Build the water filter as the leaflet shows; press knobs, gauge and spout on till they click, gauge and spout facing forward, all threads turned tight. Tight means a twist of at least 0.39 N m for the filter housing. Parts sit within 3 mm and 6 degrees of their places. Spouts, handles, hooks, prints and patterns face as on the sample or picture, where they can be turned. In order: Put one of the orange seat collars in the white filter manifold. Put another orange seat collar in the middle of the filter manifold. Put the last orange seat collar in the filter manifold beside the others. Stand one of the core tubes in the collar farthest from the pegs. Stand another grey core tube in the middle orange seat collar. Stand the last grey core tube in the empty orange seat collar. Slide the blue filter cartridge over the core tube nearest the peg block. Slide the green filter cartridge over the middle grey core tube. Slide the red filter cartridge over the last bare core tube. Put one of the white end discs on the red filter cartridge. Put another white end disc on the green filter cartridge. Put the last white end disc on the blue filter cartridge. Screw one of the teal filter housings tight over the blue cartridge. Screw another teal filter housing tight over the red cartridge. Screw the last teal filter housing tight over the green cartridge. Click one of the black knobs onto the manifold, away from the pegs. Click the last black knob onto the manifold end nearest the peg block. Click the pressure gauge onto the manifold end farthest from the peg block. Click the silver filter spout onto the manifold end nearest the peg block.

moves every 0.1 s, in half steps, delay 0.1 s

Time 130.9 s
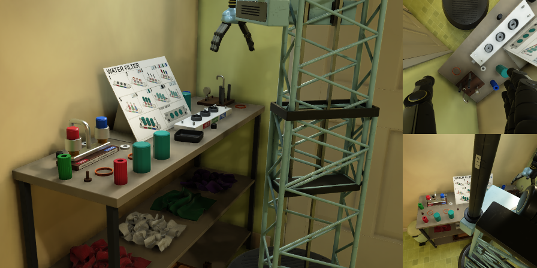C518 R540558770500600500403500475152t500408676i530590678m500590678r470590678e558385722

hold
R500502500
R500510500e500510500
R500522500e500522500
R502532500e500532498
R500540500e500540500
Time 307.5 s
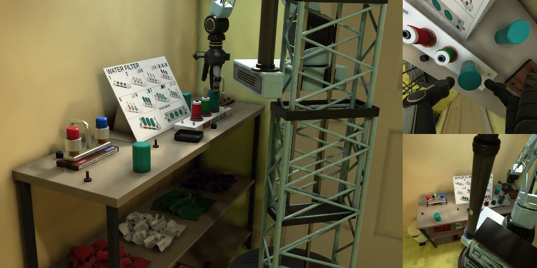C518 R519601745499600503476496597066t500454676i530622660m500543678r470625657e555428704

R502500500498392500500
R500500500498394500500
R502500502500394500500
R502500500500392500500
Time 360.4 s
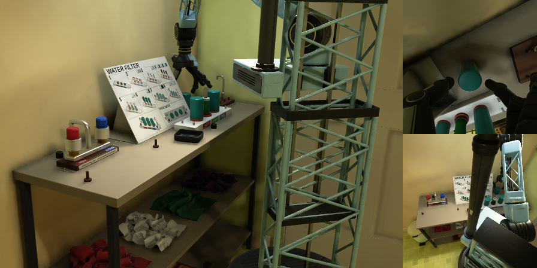C518 R485612771502600502582497557067t500454676i530625657m500544678r470625657e510456697

Rt500505500m500495500
R500502500t500505500m500495500
Rt500505500m500495500
Rt500500501m500499500
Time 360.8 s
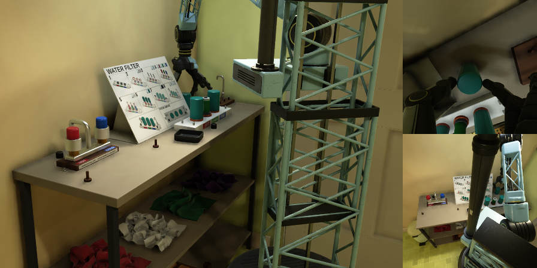C518 R485614771502600502582497557056t500459676i530625657m500538678r470625657e510457698

Rt500510498i500497503m500484496r500497503
Rt500521495i500493506m500468490r500493506
Rt500530490i500493506m500457483r500493506
Ri500492506m500459484r500492506
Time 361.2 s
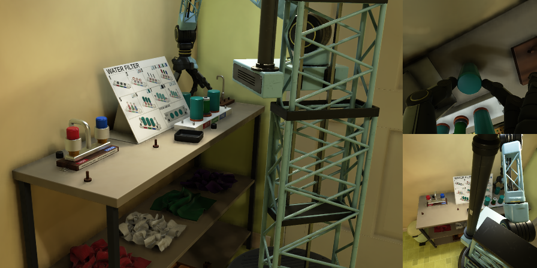C518 R485614771502600502582497557052t500460676i530622659m500535677r470622659e510457698

Rt500530490i500492506m500458483r500492506
Ri500492506m500457483r500492506
R500498500i500492505r500492505
R500486500i500492505r500492505
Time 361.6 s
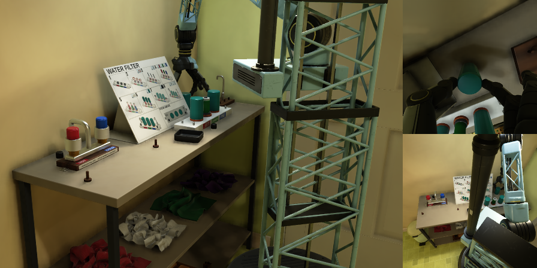C518 R485614771502600502582497557050t500462675i530612667m500535677r470612667e510457698

R504468498i500492505r500492505
R523436495i500492505r500492505e523456472
R544410489500496500500e541434462
R558406484500482500500
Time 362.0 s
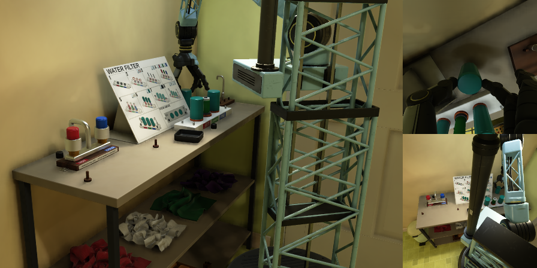C518 R486610771502600502582497557050t500462675i530604672m500535677r470604672e512452695

R562422483500466500500
R554442484498446500500
R542456485498430498500
R536464486500424498500
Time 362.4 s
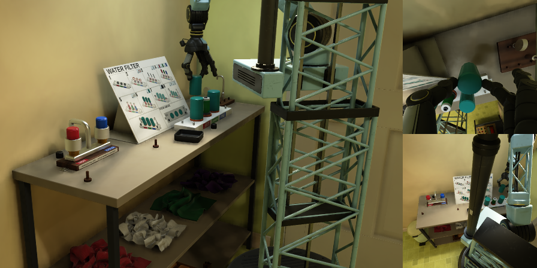C518 R499591767501600503566497575050t500462675i530599675m500535677r470599675e526437690

R532468486500422498500
R528470487498422500500
R526470487498422500500
R524472485500422500500
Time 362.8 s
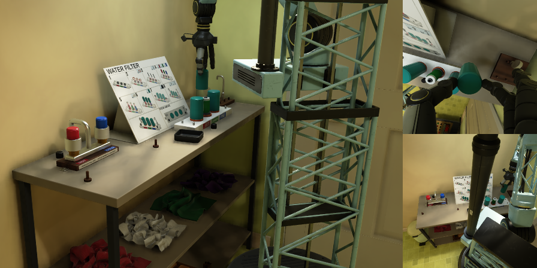C518 R506584764500600503514497599050t500462675i530599675m500535677r470599675e540428691

R522472482500422500500
R520474482498424498500
R518474484498424498500
R516474482500422500500
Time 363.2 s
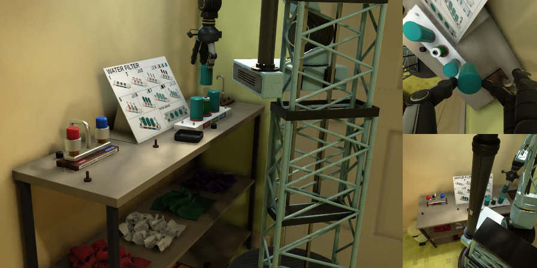C518 R510578760499600503464497593050t500462675i530599675m500535677r470599675e551423691

R514476479500422500500
R512476481500422500500
R508476479498422500500
R509478477498422500500
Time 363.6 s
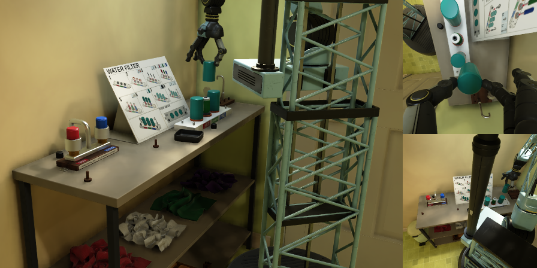C518 R513573756497600502414497551050t500462675i530599675m500535677r470599675e561419689

R509478477500422500500
R505480476500422500500
R503480474498422500500
R501482474498422500500
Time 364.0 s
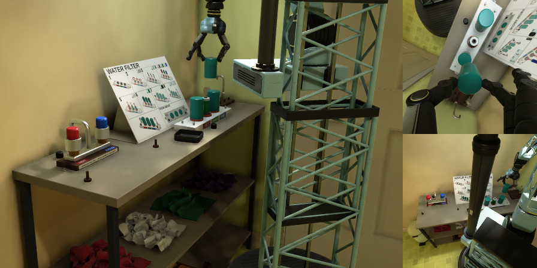C518 R514568751497600500400497495050t500462675i530599675m500535677r470599675e569416688

R501482472500422500500
R499484472500422500500e514490483
R497486470500422500500e512492485
R496492467500422500500
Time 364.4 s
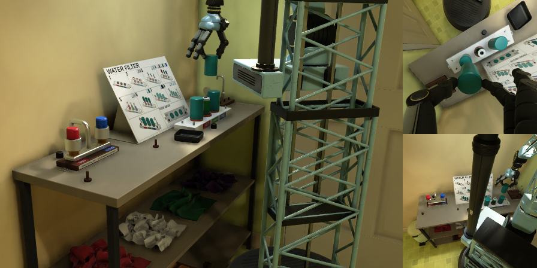C518 R514564745497600498420497441050t500462675i530599675m500535677r470599675e573414685

R494494467500422500500
R492496467500422500500
R492500467500422498500
R492508467500422500500
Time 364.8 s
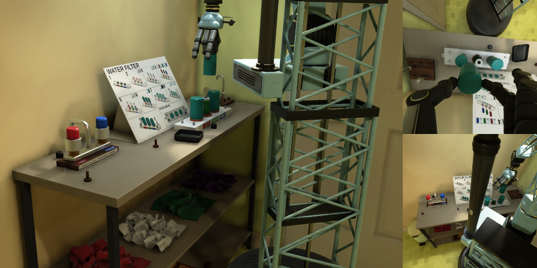C518 R513563738499600498466497406050t500462675i530599675m500535677r470599675e576413683

R492514467498422500500
R491522471500424500500
R491528475500424500500
R493536477500424500500
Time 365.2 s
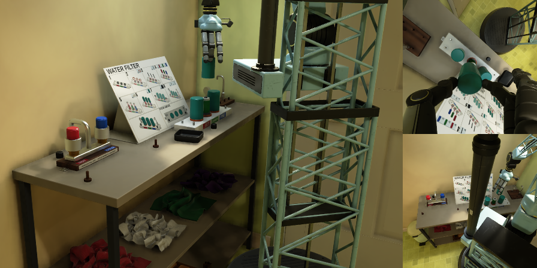C518 R511566731501600498523497403050t500462675i530599675m500535677r470599675e576413685

R494542481500422500500
R495552487500424500500
R497560492500430500500
R499570494500454502500e483536564
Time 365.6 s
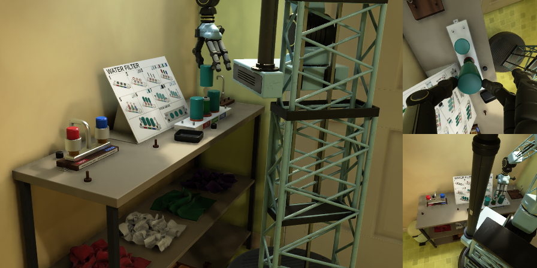C518 R510575727502600498573497431050t500462675i530599675m500535677r470599675e575417693

R500576496500478502500e483544575
R500572498e480544568
R500564500500500500500e474536549
R500550500
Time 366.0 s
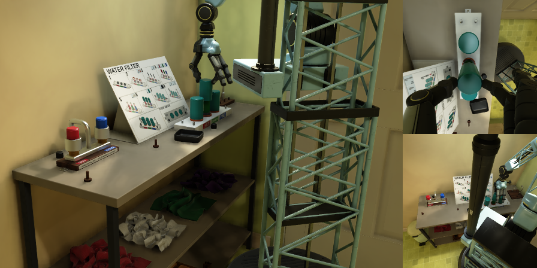C518 R509589726502600498587498450050t500462675i530599675m500535677r470599675e571425708

R500538500
R502528500
R502518500
R500510500
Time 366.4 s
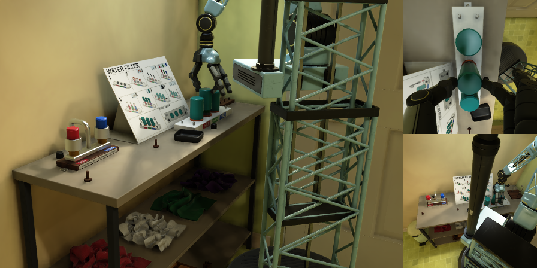C518 R509600726502600498586498450050t500462675i530599675m500535677r470599675e566430714

R500504500
hold
hold
hold
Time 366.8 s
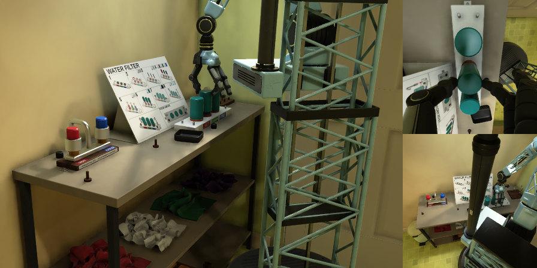C518 R509601726502600498586498449050t500462675i530599675m500535677r470599675e565431714

R500502500
R500506500
R500508502500498498500
R500508502
R500510500
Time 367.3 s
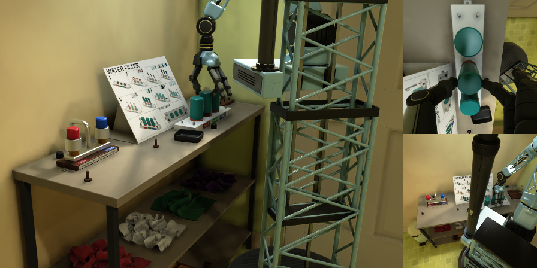C518 R509602726502600498586497450050t500462675i530599675m500535677r470599675e564432715

R500510500
R500508500
hold
hold
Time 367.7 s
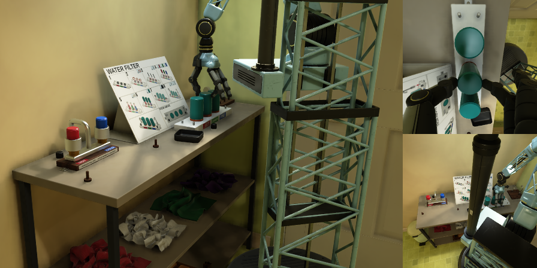C518 R509604726503600499587497450050t500462675i530599675m500536677r470599675e563433716

Ri500513492r500512492
Rt500529491i500515490r500515491
Ri500515490r500515490
Ri500513490r500513490
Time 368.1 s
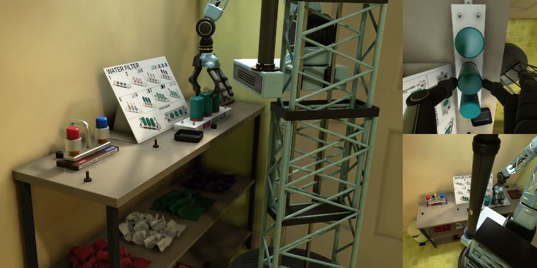C518 R509604726503600499587497450050t500462675i530611668m500536677r470612668e563433716

Rr500506495
hold
Rr500506495
hold
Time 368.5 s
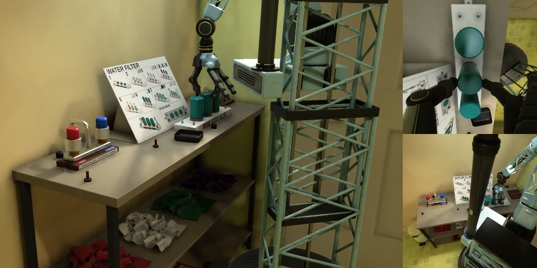C518 R509604726503600499587497450050t500462675i530621660m500536677r470616664e563433716

hold
R500502498500522500500t500518496m500472492
R500500498500548500500
R500500498500576500500
R500500498500598500500m500473492
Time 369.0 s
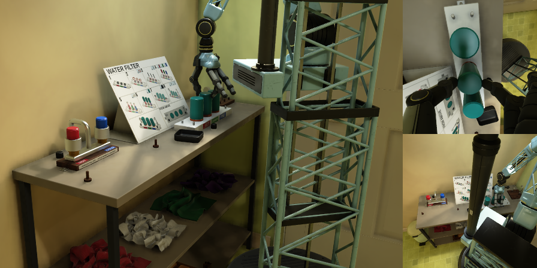C518 R509604726503600498577497437051t500461675i530621659m500536677r470618663e561432714

R500500498500606500500e468490466
R500502498500606500500t500519495
R500502498500606500500
R500500500500608500500
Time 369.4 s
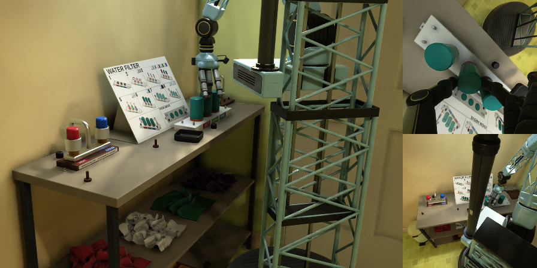C518 R509604726501600497513497401051t500461676i530622659m500535677r470618663e556430708

R500500500500608500500
R500502498500606500500e470494464
R500502498500606502500
R500500498500606500500
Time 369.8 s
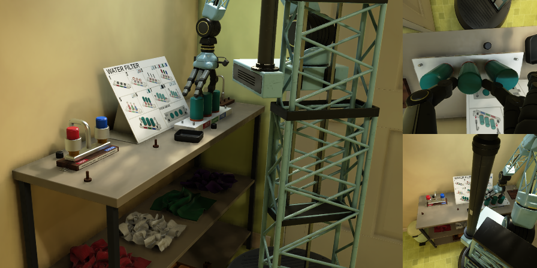C518 R509604727499600497438497422051t500461675i530622659m500535677r470618663e550429701

R500502500500606500500
R500502498500606500500
R500500498500606500500e464500462
R500502498500606500500
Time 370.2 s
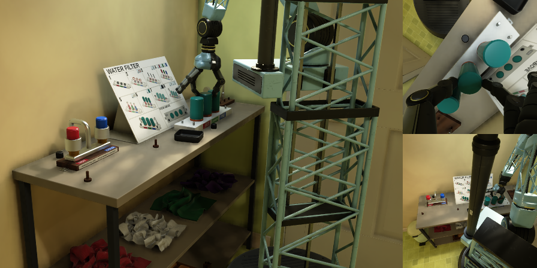C518 R510604727497600499401497490051t500461675i530622659m500535677r470618662e544428694

R500502498500606500500
R500502498500606500500e463506457
R500502498500604500500
R500502498500604500500e457510453
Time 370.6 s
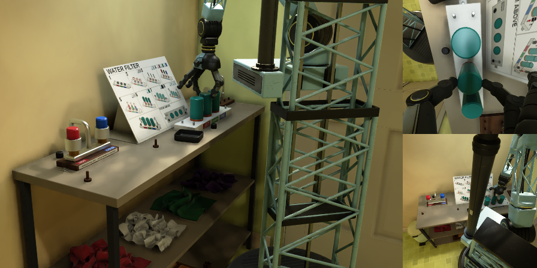C518 R510604727498600501424497564051t500461675i530622659m500536677r470619662e536428685

R500502498500606500500
R500502498500606500500
R500502498500604500500
R500502498500602500500e450522446
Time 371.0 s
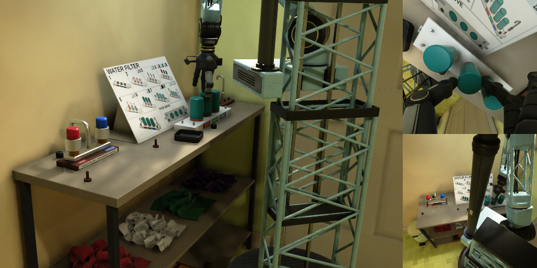C518 R510604727499600503492497600051t500462675i530622659m500536678r470619662e527430676

R500502498500600500500
R500502498500598498500
R500502498500598500500
R500502498500596500500
